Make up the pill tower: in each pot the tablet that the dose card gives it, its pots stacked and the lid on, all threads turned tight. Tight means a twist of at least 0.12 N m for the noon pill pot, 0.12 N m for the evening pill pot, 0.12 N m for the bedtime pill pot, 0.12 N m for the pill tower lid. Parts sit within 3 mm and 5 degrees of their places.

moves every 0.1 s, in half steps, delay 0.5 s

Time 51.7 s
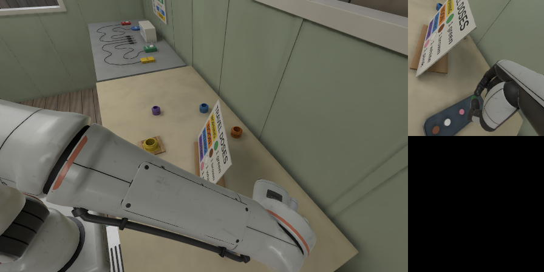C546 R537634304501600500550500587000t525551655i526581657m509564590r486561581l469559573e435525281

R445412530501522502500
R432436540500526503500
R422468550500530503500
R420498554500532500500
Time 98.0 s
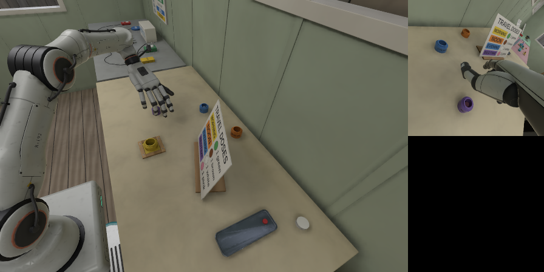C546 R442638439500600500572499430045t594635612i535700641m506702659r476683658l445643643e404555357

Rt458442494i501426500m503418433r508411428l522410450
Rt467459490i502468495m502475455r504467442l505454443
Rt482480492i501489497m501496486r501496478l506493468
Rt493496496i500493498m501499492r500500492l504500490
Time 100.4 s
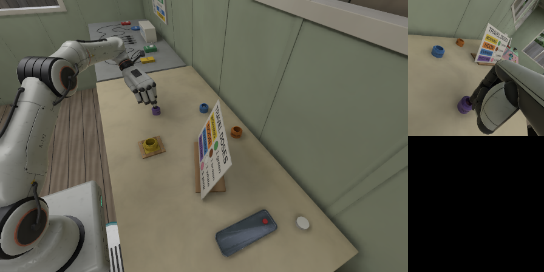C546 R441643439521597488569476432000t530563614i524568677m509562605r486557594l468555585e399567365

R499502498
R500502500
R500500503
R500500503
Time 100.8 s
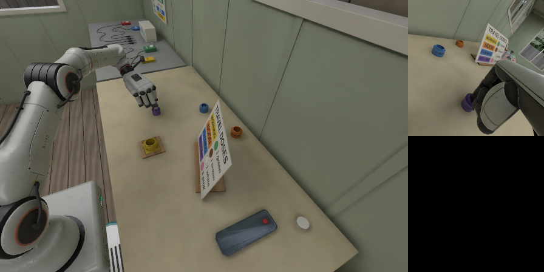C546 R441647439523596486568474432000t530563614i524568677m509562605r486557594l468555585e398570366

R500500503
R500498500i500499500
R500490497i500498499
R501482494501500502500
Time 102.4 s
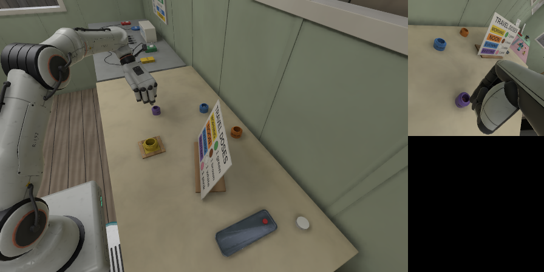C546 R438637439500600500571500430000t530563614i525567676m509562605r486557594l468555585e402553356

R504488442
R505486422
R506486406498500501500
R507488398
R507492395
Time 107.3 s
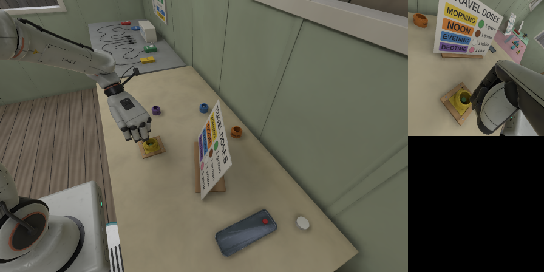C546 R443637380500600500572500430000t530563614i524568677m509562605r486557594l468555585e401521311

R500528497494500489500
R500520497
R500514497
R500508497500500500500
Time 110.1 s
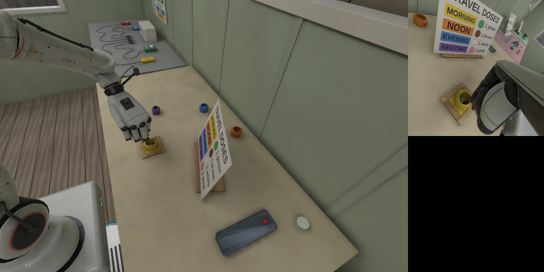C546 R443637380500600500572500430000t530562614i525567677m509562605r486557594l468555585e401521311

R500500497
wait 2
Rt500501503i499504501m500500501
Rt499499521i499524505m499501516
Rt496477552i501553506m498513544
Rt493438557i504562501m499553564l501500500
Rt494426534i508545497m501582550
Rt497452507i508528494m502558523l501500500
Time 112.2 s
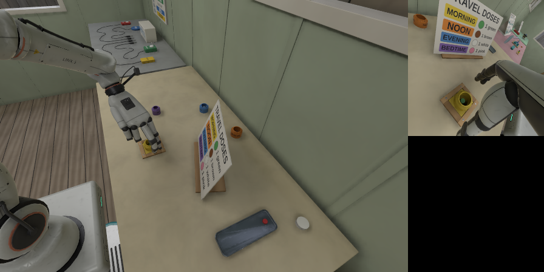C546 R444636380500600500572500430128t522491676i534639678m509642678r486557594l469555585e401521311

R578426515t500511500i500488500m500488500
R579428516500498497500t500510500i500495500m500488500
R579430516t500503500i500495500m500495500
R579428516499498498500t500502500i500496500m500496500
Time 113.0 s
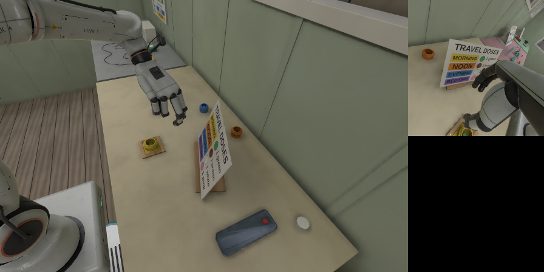C546 R474608387499600500573500432071t521520677i534613678m509612678r486557594l469555585e408522312

R599474519502498499500i500501500m500501500r500500501
R597508520i500501500
R589538519500496497500
R582564517
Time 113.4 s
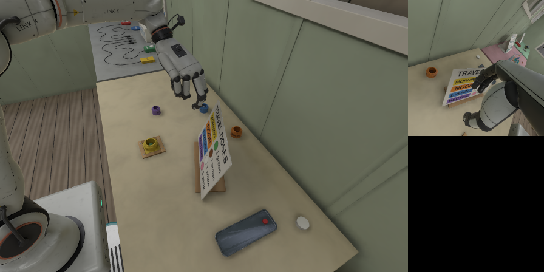C546 R489594391499600499575500433066t521522677i534610678m509610678r486557593l470556584e413524317

R571576515
R565580514
R559584513503498498500
R556592511
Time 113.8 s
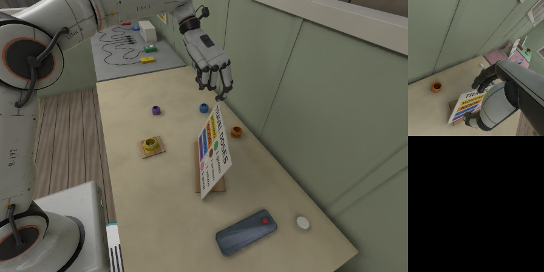C546 R513593396499600499576500435065t521523677i534610678m509610678r486557594l470555585e427535329

R550594510502498496500
R542590509502498496500
R530582507
R522566506
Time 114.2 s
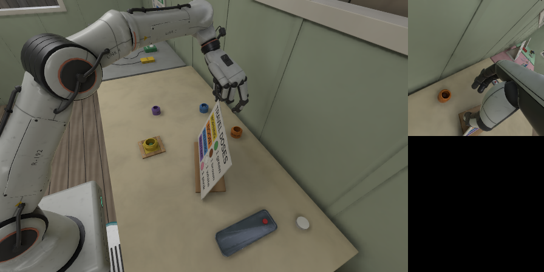C546 R528611400498600499576500435065t521523677i534610678m509610678r486557594l470555585e436545336

R515546504
R507528500
hold
R499500498
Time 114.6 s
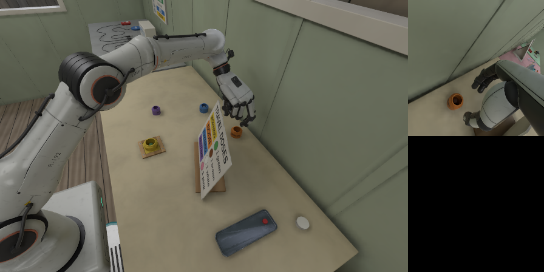C546 R537630402499600499577500436065t521523677i534610678m509610678r486557594l470555585e443554340

hold
hold
hold
hold
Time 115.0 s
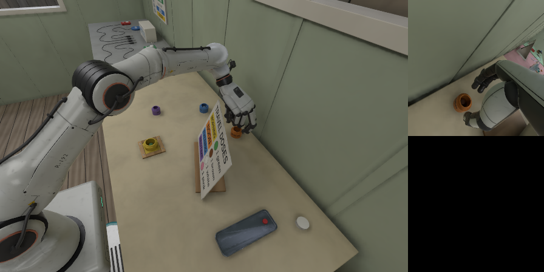C546 R539637402500600499577500436065t521523677i534610678m509610678r486557594l470555585e445557341

R498496497
hold
hold
R499498498
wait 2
R503504500
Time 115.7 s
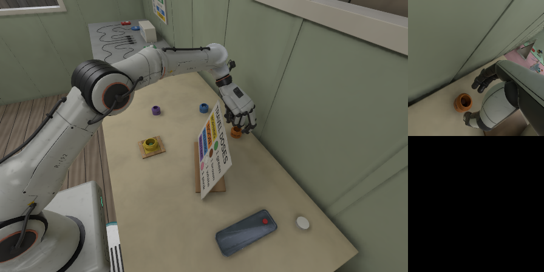C546 R539637403500600499577500436065t521523677i534610678m509610678r486557594l470555585e445557341

R508512504
R511526504
R510536503t500503500i500497500m500497500
R506538501t500505500i500495500m500495500
R499538498t500505500i500495500m500495500
R499526498t500505500i500495500m500495500
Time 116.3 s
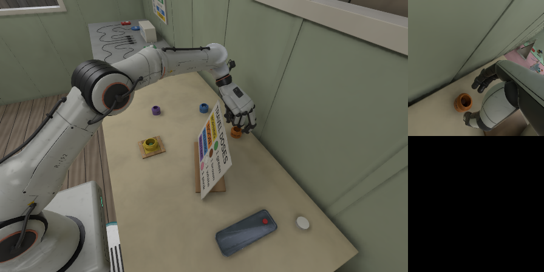C546 R540638403500600499577500436065t521523677i534610678m509610678r486557594l470555585e445559342

R499516498t500504500i500495500m500495500
R500506497t500504500i500495500m500495500
Rt500504500i500495500m500495500
Rt499500500i500495500m500500501
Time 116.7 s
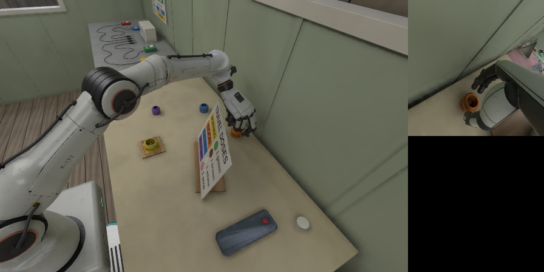C546 R542646404500600499577500436058t522527677i534606678m509606678r486557594l470555585e447563344

Rt500502500i500499500m500499500
Rt500507499i500499500m500497499r500500499l500500499
Rt501512498i499497499m500495498r500500496l501500496
R498496497t501514497i499495498m500494498r500500496
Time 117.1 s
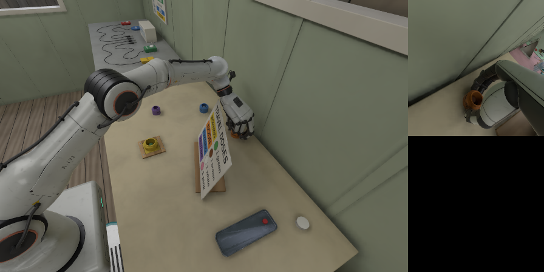C546 R542650404500600499577500436048t522531677i534600678m509600678r486557594l470555585e447563344

R498482497500498500500r500500496l501501496
R496462501502496499500t501513497i499493499m500493498r500500496l501501496
R483436510502486499500r500501496
R467418519500472500500r500501496l500501497
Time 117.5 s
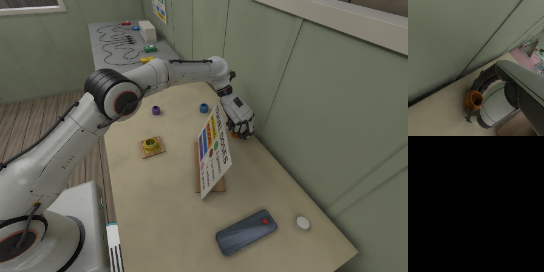C546 R542650404500600499577500436047t521531677i534599678m509599678r486557594l470555584e447563344

R450404527500458500500r500501496l500501497
R436402535500444500500
R421424538500428500500r499501496l500501497
R411456538500418500500
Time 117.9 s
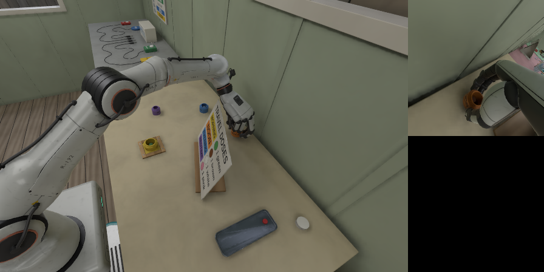C546 R541645405500600500579500439045t522533676i533599678m509599678r486557587l470556578e445558342

R407480532501412502500
R406494527501408502500r500502499l500501499
R421502514503422500500
R436504505504436502500
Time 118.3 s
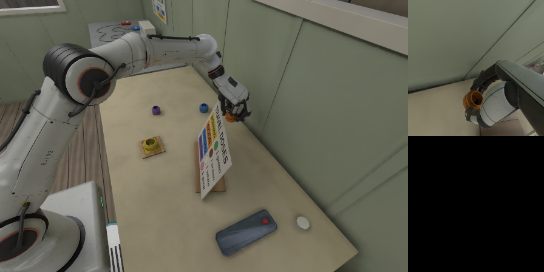C546 R529625412501600500596499471045t522533676i533598678m509599678r486558583l470557575e433540333

R446504500504444505500r500502499
R452504498502448503500
R455506496502452503500
R458506491502454503500
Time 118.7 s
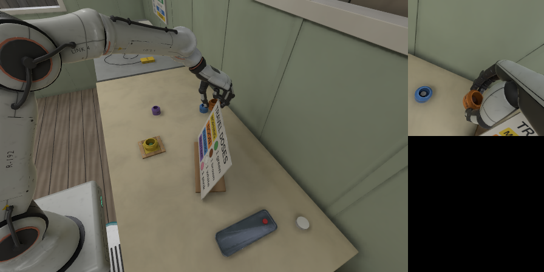C546 R512622418501600498595500530045t522533676i533598678m509599678r486559580l469559573e424530323

R460506490502454503500
R461504487502456503500
R462506486501458504500
R460506482501454504500
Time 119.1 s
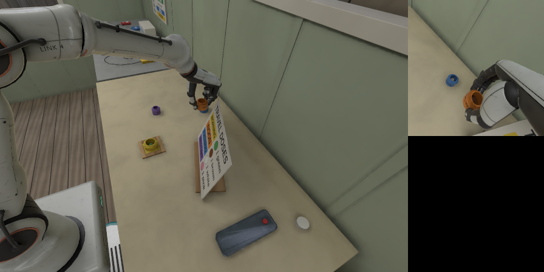C546 R499623420501600498572500569045t522533676i533598678m509599678r486561579l469559572e419525315

R456508478501450504500
R454510474501448504500
R453510473501444504500
R448510464500436503500
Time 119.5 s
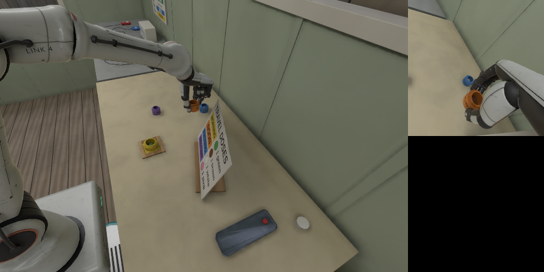C546 R489624418502600499541500591045t522533676i533598678m509599678r486561579l469559572e418523310

R443514453500430503500
R437516442498424504500
R436520430496416505500
R436520423496414505500
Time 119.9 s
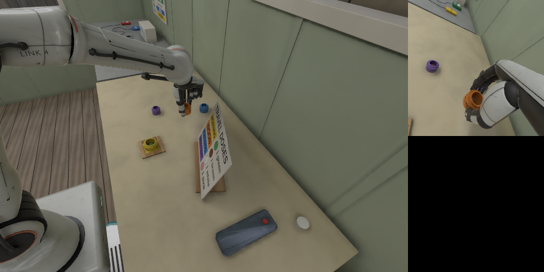C546 R480626414501600499509500600045t522533676i533598678m509599678r486561579l469559572e418523309

R443520423496422505500
R453516433495438506500
R468512449495456506500
R481508467494472505500
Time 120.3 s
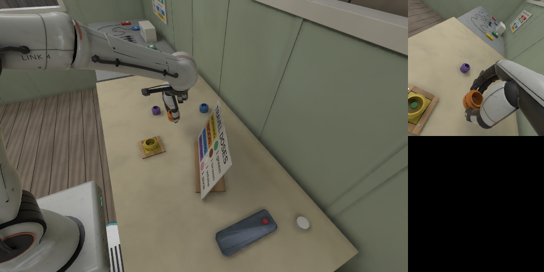C546 R468629405503600501458501591045t522533676i533598678m509599678r486561579l469559572e419523308

R491502484495488504500
hold
hold
hold
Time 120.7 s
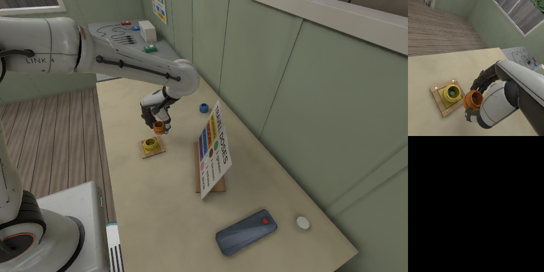C546 R456633389502600502415501553045t522533676i533598678m509599678r486561579l469559572e420523308

hold
R496502495
R488506491
R481510487
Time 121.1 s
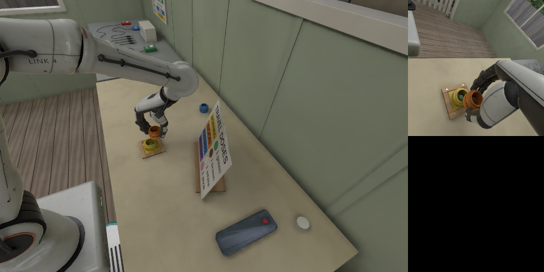C546 R453634385501600501409500541045t522533676i533598678m509599678r486561579l469559572e421523309

R477512485
R479516485
R482518489
R488516491
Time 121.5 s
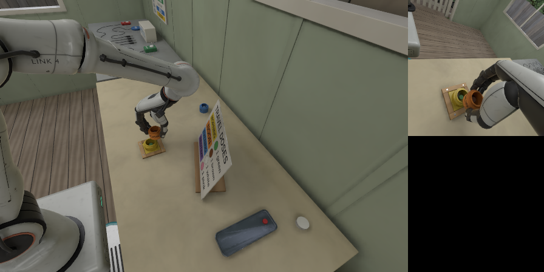C546 R452635384500600500409500541045t522533676i533598678m509599678r486561579l469559572e421523309

R494514495
R498514497
R499512498500502500500
R500506497500516500500
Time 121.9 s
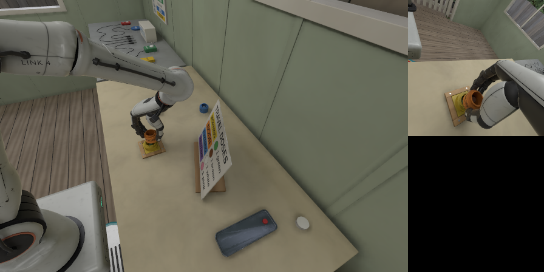C546 R448638382500600500409500541045t522533676i533598678m509599678r486561579l469559572e419522308

R500504497500532500500
R499504496500552500500
R498504497502572499500
R498504497502586499500
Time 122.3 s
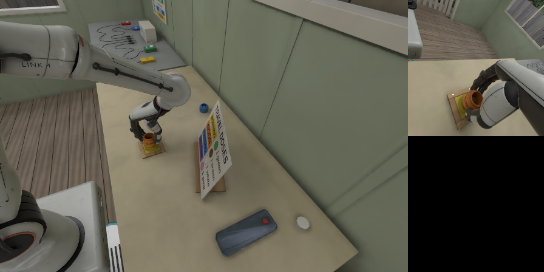C546 R447641381500600500409500541045t522533676i533598678m509599678r486561579l469559572e419523308

R498502497502596499500
R499502496502590499500
R498504497502578496500
R498502497502570496500
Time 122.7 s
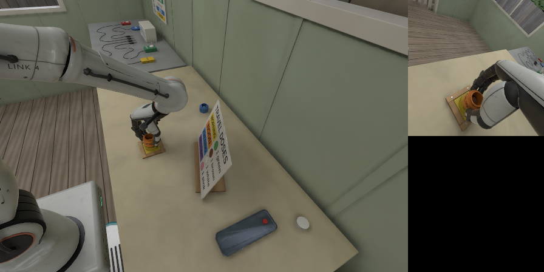C546 R446642382499600499426500567044t521532676i533598678m509598677r486561579l469559572e413520301

R498502497500556497500t501514498m500495499
R498504497500540497500
R499504498500534497500
R499504498499532498500
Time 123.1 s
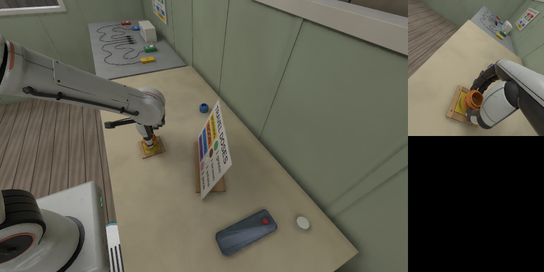C546 R446642382498600499482500598044t521532676i533597678m509598677r486561579l469559572e400517288

R499504498499528498500
R498504497500524500500
R499504498500520500500
R499504498500520500500
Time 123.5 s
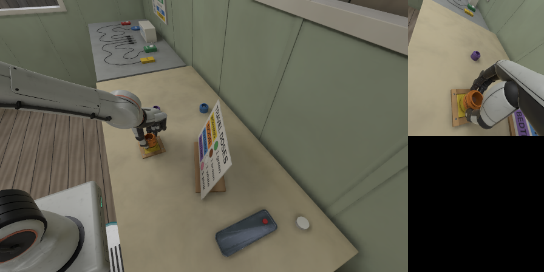C546 R446642382499600500518500598044t521532676i533597678m509599678r486562579l469559572e395517282

R499504498500518500500
R499504498500518500500
R499504498499520498500t503513498i500493498m499494499
R499504498499520498500
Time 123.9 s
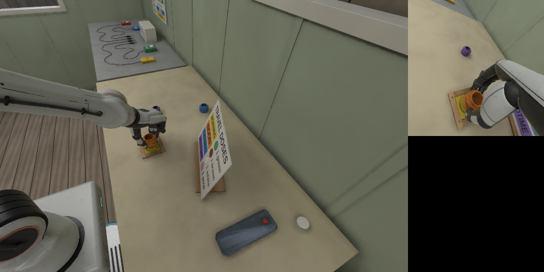C546 R446642382500600500539500592044t521533676i533598678m509599678r486561579l469559572e393517279

R500504497500522500500
R500504497498526501500
R499504498498530501500
R499504498500530500500
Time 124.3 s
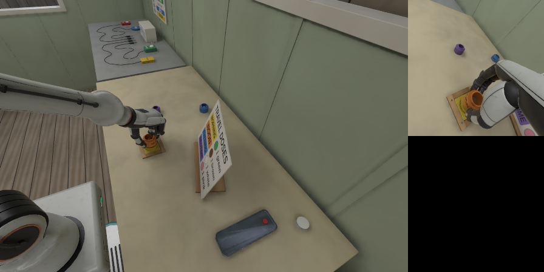C546 R446642382500600500552500586044t520533676i533598678m509599678r486561579l469559572e393517278

R500504497500542500500
R502504499500558500500
R500504500499568498500
R500504500497578500500
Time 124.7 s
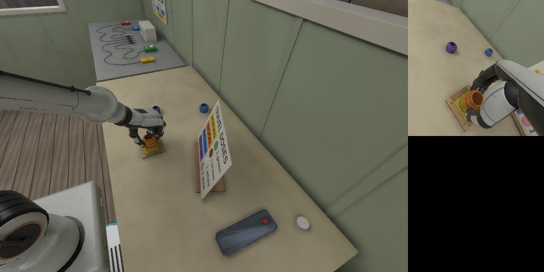C546 R446642382500600500567501574044t521533677i534597678m508599678r486561579l469559572e394517278

R501504502498592501500
R501504502498598501500
R502504499498602501500
R502504499498604501500t503513498i498493499
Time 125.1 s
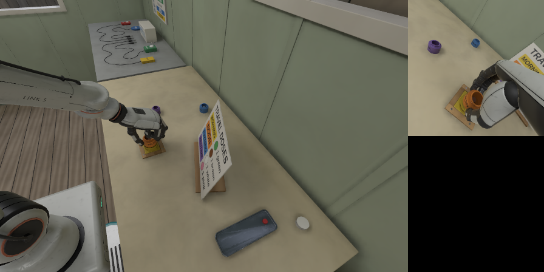C546 R447642382499600501586500551044t521533677i534598678m508599678r486561579l469559572e395517281

R502504499497604502500
R502504499497606502500
R502504499498604501500
R502504499500604503500
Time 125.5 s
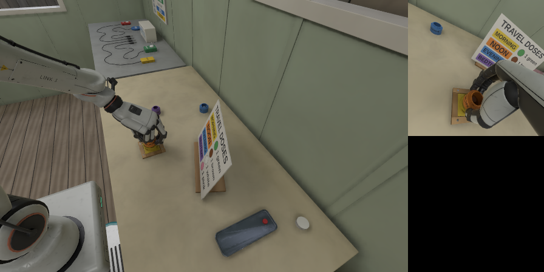C546 R447642382500600501597500477044t521533677i534598678m508599678r486562579l469559572e400519303

R502504499500604503500
R502504499500604503500
R502504496501604502500
R502504496501600502500
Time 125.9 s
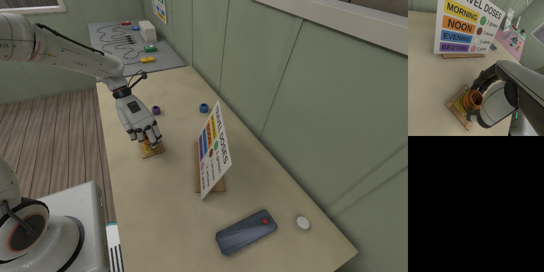C546 R447642382501600500560500420044t522533677i533598678m508599678r486562579l469559572e404524319

R502504496501594502500
R500504497502580503500
R500504497504564502500
R502504496503540500500
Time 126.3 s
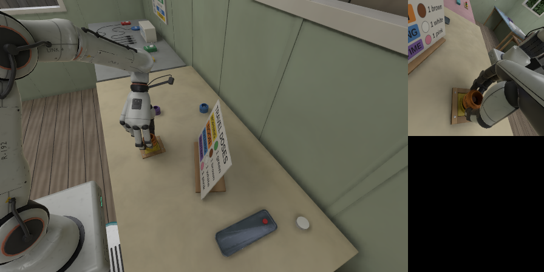C546 R447642382501600499475499403044t522533677i533598678m508599678r486562579l469559572e416532330

R502504496503516500500t500513498i499492498m501495499
hold
hold
R500500497t500509498i499495499m500496499
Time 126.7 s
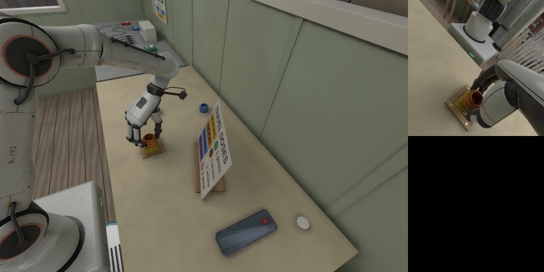C546 R447642382500600499421499439044t523533677i533598678m508599678r486562579l469559572e423532327

Rt500503500i500498500m500499500
R500500497t500499500i500501500m500501500
R502500499500498500500t500499500i500501500
R502500499500484500500t500498500i500502500m500502500
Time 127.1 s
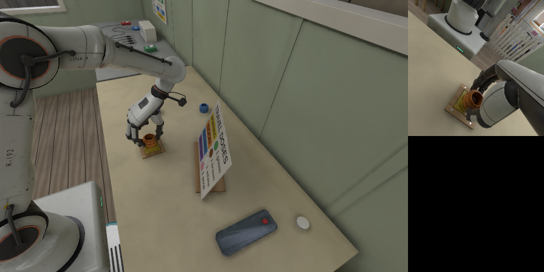C546 R447642381500600500414500449044t522533677i533598678m509599678r486562579l469559572e423531326

R500500497500466500500t500498500i500502500m500503500
R500498497500444500500t500494500i500506500m500507500r500499502l500499502
R500498497499426498500i500506500m500507500r500496505l501498505
R499498498499410498500t499497500m500504500r500497509l502496506
R498498501499400498500r500500506l501498507
